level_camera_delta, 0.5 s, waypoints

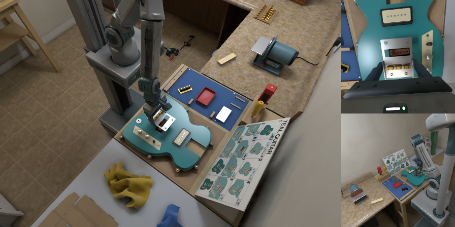R -47 884 485, 13 99 -9, -58 0 -81, 83. Base. Camera 988, 1 87 49, 100 -1 0

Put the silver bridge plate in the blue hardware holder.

R676498566501500501490 B500500500
